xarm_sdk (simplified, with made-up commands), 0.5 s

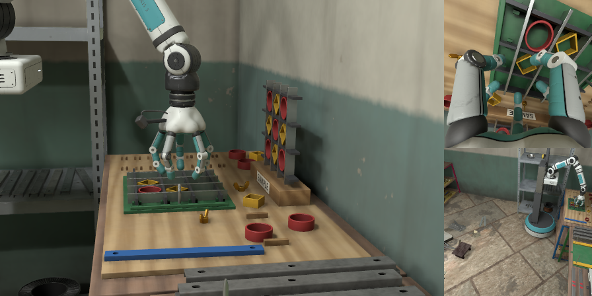R 530 -248 93, 0 0 -100, 60 80 0, 76, tips 0 -47 146, 44 -14 147, 27 37 147, -27 37 147, -44 -14 147. Base. Camera 400 -1490 414, 17 96 -21, 98 -17 1
arm.set_servo_cartesian([529.6, -248.3, 92.8, -179.8, 0.0, 143.3])
arm.set_gripper_position(408)
arm.move_thumb(0.0, -46.5, 146.1)
arm.move_index(44.1, -14.2, 146.8)
arm.move_middle(26.8, 37.0, 146.7)
arm.move_ring(-26.8, 36.9, 146.8)
arm.move_little(-43.6, -14.1, 146.9)
base.move(0.0, 0.0, 0.0)

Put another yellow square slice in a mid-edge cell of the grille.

arm.set_servo_cartesian([647.5, -278.8, 81.6, -180.0, 0.5, 156.3])
arm.move_thumb(0.0, -46.6, 146.1)
arm.move_index(44.1, -14.1, 146.9)
arm.move_middle(26.6, 36.9, 146.8)
arm.move_ring(-26.7, 36.9, 146.8)
arm.move_little(-43.5, -14.1, 147.0)
base.move(0.0, -0.1, 0.0)
